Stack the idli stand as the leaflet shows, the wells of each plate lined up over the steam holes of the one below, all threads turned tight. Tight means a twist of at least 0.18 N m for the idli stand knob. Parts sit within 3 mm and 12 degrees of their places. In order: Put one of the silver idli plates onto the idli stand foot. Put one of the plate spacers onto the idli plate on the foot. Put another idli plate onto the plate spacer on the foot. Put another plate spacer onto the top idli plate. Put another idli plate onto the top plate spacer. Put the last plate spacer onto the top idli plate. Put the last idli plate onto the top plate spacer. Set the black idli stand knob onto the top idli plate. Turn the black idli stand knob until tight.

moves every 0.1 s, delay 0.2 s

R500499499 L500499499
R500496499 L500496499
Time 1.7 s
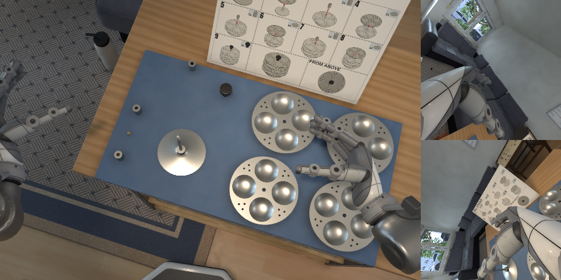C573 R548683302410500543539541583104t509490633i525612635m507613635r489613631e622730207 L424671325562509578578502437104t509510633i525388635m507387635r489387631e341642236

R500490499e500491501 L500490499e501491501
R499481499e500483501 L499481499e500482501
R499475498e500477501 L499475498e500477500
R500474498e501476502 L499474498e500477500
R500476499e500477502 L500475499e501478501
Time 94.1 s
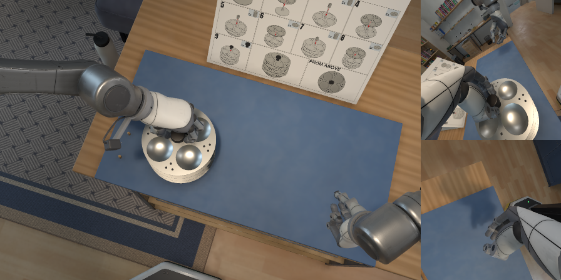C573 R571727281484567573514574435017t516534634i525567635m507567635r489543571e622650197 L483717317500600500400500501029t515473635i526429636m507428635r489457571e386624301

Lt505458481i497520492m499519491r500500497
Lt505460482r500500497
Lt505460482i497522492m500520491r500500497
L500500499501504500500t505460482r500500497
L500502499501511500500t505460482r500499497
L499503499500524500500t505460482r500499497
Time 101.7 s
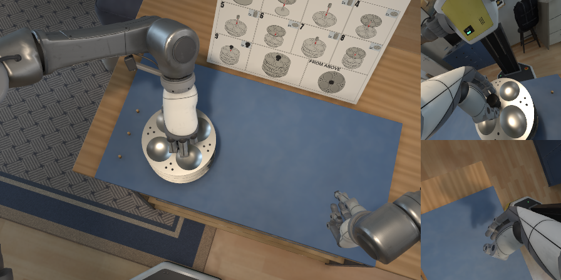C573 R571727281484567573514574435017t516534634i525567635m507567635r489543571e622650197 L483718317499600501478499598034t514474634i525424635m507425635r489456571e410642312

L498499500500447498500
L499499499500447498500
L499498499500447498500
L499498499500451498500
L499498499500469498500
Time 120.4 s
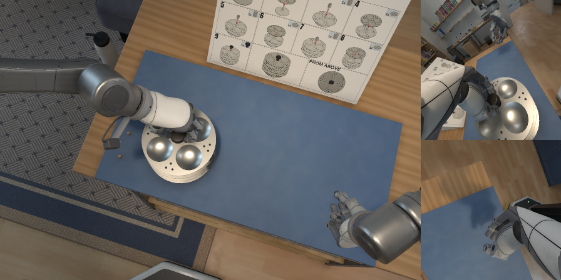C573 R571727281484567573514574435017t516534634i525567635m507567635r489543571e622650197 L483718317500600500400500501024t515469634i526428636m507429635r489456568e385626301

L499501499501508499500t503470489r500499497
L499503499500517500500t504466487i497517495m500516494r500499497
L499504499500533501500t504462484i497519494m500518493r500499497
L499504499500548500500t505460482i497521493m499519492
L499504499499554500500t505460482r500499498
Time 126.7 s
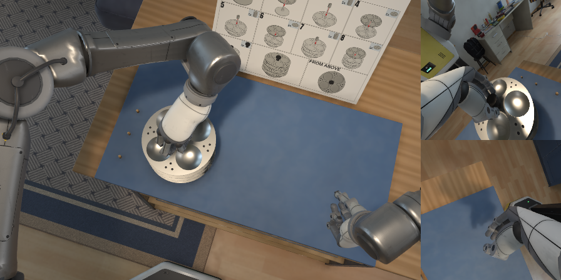C573 R571727281484567573514574435017t516534634i525567635m507567635r489543571e622650197 L483719317499600500553500585033t514474634i525425635m507424635r489456572e428639311

L498499500500447499500
L498499500499447498500
L498499499499448498500
L498499499500448499500
L499498499500447499500
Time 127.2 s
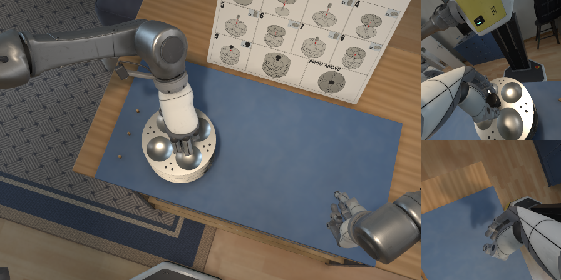C573 R571727281484567573514574435017t516534634i525567635m507567635r489543571e622650197 L483719317499600500460499591033t514474634i525425635m507424635r489456572e406641311

L499498500500447498500
L499498500501447498500
L499498499501451498500
L499497499501469498500
hold
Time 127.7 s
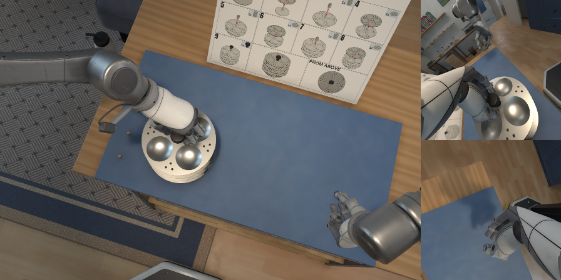C573 R571727281484567573514574435017t516534634i525567635m507567635r489543571e622650197 L483719318499600500402499519033t515474634i525425635m507424635r489456572e386632304

L499499500500498499500
hold
Lt500498500i500501500m500501500
L499499498t501495500i500504500m500505500
Lt501495500
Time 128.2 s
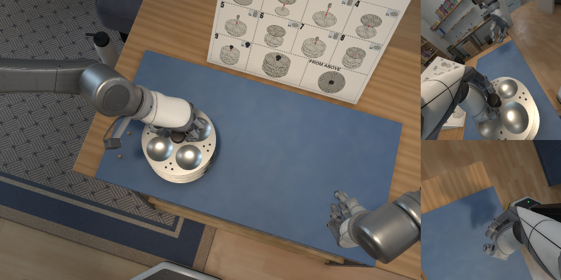C573 R571727281484567573514574435017t516534634i525567635m507567635r489543571e622650197 L483719318500600500400500500033t515474634i525425635m507424635r489456572e385626301

Lt500498500i500501500m500505500
Lt501492498i500503499m500503499r500500499
Lt502476493i499511497m500510496r500500497
Lt503469489i498515496m500513494
Lt503471489i498514496r500500497
Lt503470489i498515496m499514495r500500497
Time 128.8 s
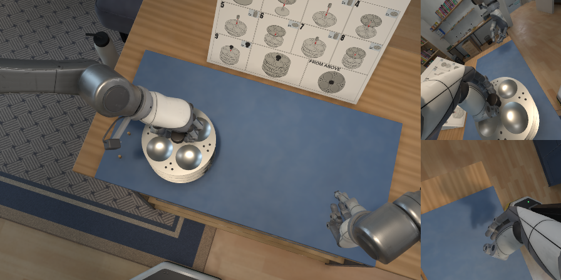C573 R571727281484567573514574435017t516534634i525567635m507567635r489543571e622650197 L483719317500600500400500501025t515470634i526428635m507429635r489456570e385626301

Lt503471490r500500497
L500500499500501500500t503467487i497517495m499516494r500500497
L499503499500508500500t504467487r500499497
L499507499500517500500t504465485i497517494m500516493r500499497
L499508499500533501500t505461483i498519494m500517492r500499497
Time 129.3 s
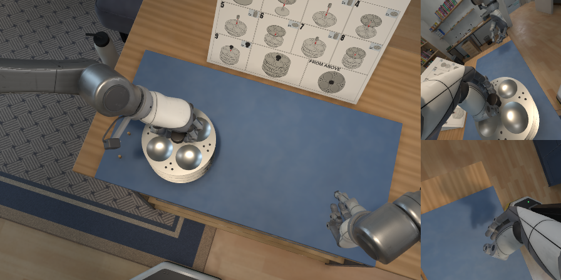C573 R571727280484567573514574435017t516534634i525567635m507567635r489543571e622650197 L483719317500600500400500503024t515469634i526428635m506430635r489456565e385626301

L499507499500547501500t505459482i498520493m499518492
L499507499500554500500t505459481r500499498
L499507498500556500500t505460481e541523517
L499507498500556501500t505460482m500518492r500499499e550516515
L499507498500556501500t505460482e554513512
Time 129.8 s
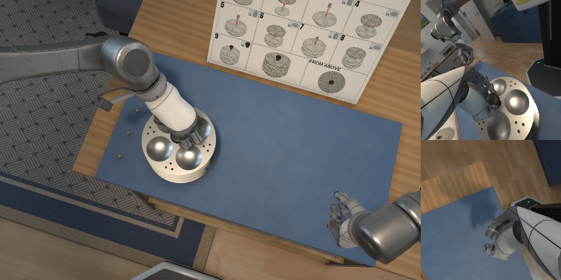C573 R571727281484567573514574435017t516534634i525567635m507567635r489543571e622650197 L483719318501600501428500570023t515469634i527429635m505430635r489455561e390640308

L498507499500555501500t505460482e554509508
L498507499500555502500t505460482
L498507499501556502500t505460482
L497507499501556501500t505460482
L497507499501555501500t505460482
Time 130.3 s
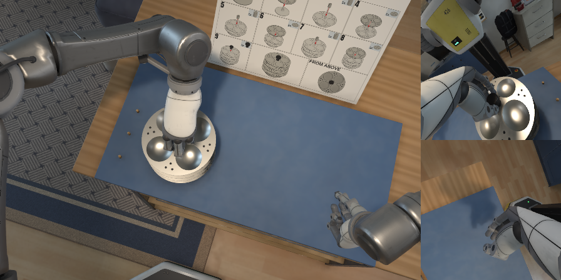C573 R572727280484567573514574435017t516534634i525567635m507567635r489543571e622650197 L484719317501600500522500598023t515469634i527429635m506430635r489454560e415644312

L497507500501555502500t505459482e533490494
L497507500501556502500t505459482e527486493
L497507501501556501500t505459482e518484493
L497507501500555501500t505459481
L497507501500555501500t505459481
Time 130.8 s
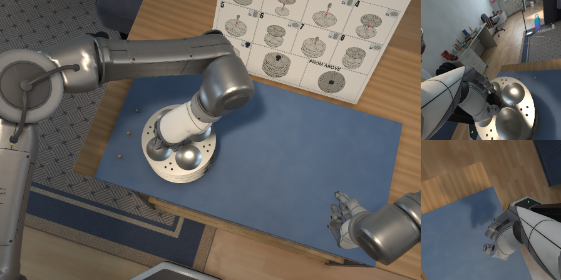C573 R572727280484567573514575435017t516534634i525567635m507567635r489543571e622650197 L484719317501600500595499532023t515469634i527429635m506430634r489454560e432638310

L497507501500556501500t505459481
L498507501500556500500t505459482
L498507502500555500500t505459481e483484496
L498507502500555500500t505459481
L498507502501556500500t505459481
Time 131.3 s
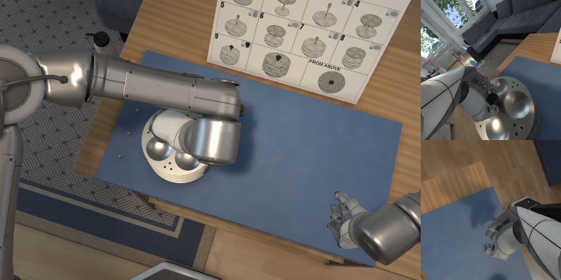C573 R571727280484567573514575435017t516534634i525567635m507567635r489543571e622650197 L483719317500600499577500436023t515469634i526429635m506430634r489454560e430627307

L499507501500556500500t505459481
L499507501500556500500t505459482e456495497
L499506501500553500500t505460482
L499502501500534500500t505459482
L499499500500514499500t505460482
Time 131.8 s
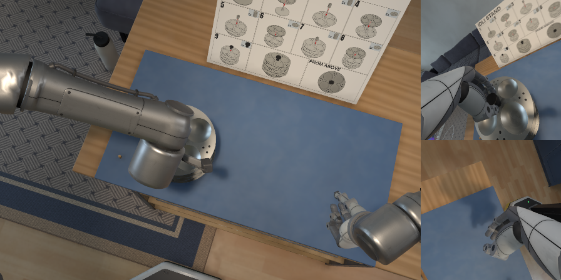C573 R571726280484567573514575435017t516534634i525567635m507567635r489543571e622650197 L483719317499600500487500401023t515469634i526429635m505431634r489454560e411620304

L499499500t505460482
L499499499t505460482i496520493
Lt505460482
Lt505460482
Lt503469488i498516495m501514494
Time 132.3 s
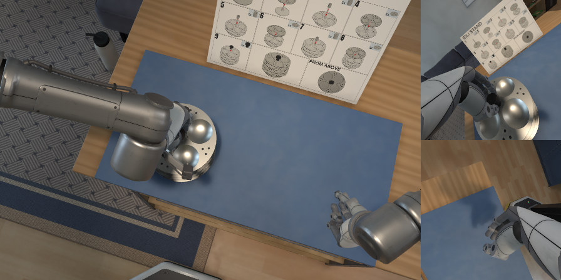C573 R572727281484567573514574435017t516534634i525567635m507567635r489543571e622650197 L483719317500600500467500406023t515469634i526428635m505430635r489454560e403619303

Lt501489497i499506498m500505498
Lt500501500i500499500m499500500
Lm500499500
Lt500501500
Li500500499m501499500
L499499499500500500500t500502500i500498500m500498500
Lt499508500i500493500m501493500r500501503
Lt498510500i499490500m501488500r500502506
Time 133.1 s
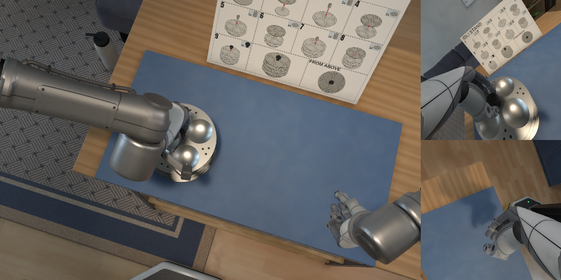C573 R571727281484567573514574435017t516534634i525567635m507567635r489543571e622650197 L483719317500600500466500406028t515471634i526425635m505428635r489454560e403619303

L499500499t499507500i500494500m502492500r500503507
Li500499500m501498500r500501506
Li500502500r500500505
Lr500500503
Lr500500502
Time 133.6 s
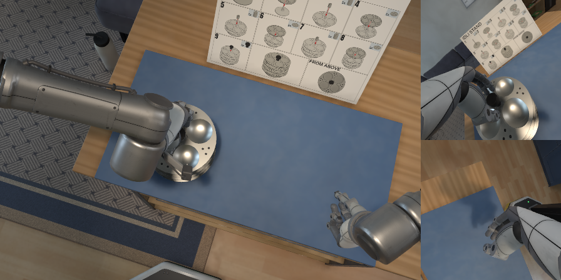C573 R571727281484567573514574435017t516534634i525567635m507567635r489543571e622650197 L483719317500600500467500406047t514480634i526417635m507417635r489457568e403619303

hold
hold
L499497499
L497486500
L493473501
L480467505
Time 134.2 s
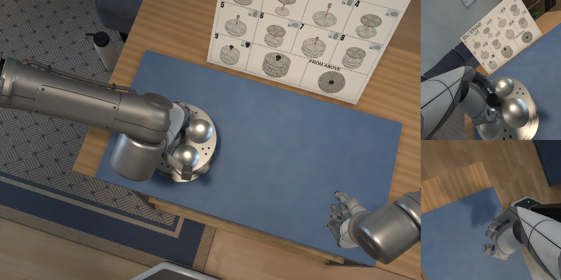C573 R571727281484567573514574435017t516534634i525567635m507567635r489543571e622650197 L483718317500600500467500406046t513481634i526418635m507418635r489456571e403619303

L466468510
L455472513
L451477515e447498475
L451480515e450501473
L454481514
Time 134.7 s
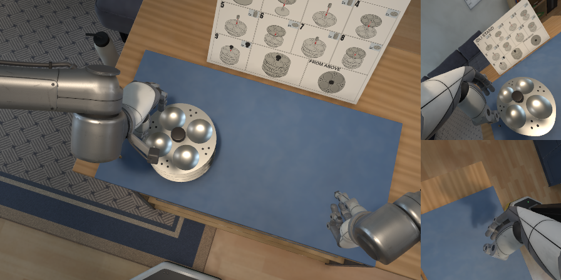C573 R571727280484567573514574435017t516534634i525567635m507567635r489543571e622650197 L468702322500600500467500406046t513481634i526418635m507418635r489456571e383614294

L462483511
L470487508
L483493505
hold
hold
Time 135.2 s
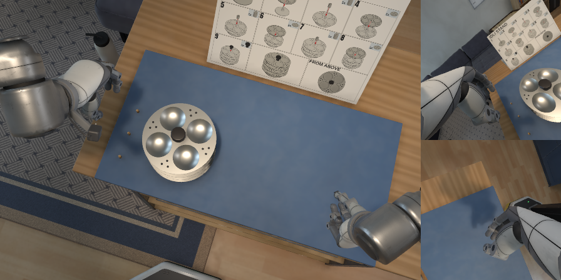C573 R571727280484567573514574435017t516534634i525567635m507567635r489543571e622650197 L447694329500600500466500406046t513481634i526418635m507418635r489456571e360616280

hold
hold
hold
hold
hold
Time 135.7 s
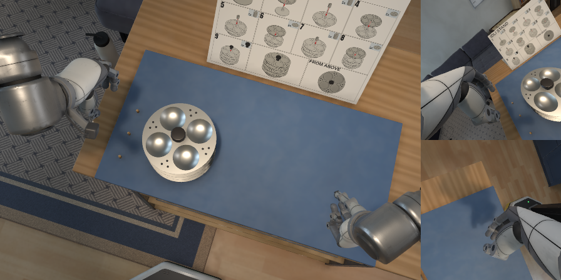C573 R571727281484567573514574435017t516534634i525567635m507567635r489543571e622650197 L447694329500600500467500406046t513481634i526418635m507418635r489456571e359617280

hold
hold
hold
hold
hold
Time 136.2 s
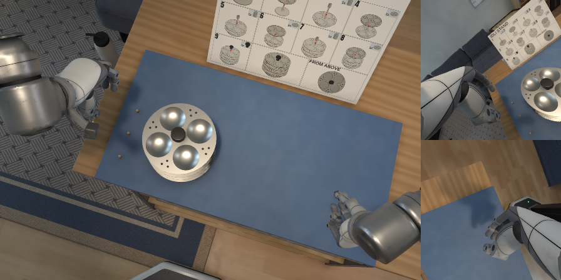C573 R571727281484567573514574435017t516534634i525567635m507567635r489543571e622650197 L447694329500600500467500406046t513481634i526418635m507418635r489456571e359616280

done
